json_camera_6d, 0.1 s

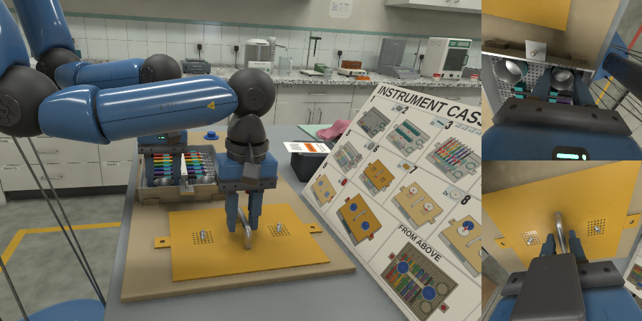R 3 107 567, -5 92 38, 97 -4 23, 29. L -164 46 688, -7 93 36, -97 2 -24, 42. Base. Camera 355, 6 -92 -38
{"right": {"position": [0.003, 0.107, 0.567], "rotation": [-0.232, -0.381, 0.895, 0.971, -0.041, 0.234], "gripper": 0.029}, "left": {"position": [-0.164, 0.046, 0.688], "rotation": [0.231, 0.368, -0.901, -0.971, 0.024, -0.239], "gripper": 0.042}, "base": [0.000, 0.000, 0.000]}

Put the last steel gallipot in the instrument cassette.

{"right": {"position": [0.003, 0.107, 0.567], "rotation": [-0.232, -0.381, 0.895, 0.971, -0.041, 0.234], "gripper": 0.001}, "left": {"position": [-0.164, 0.047, 0.688], "rotation": [0.231, 0.367, -0.901, -0.971, 0.024, -0.239], "gripper": 0.057}, "base": [0.000, 0.000, 0.000]}
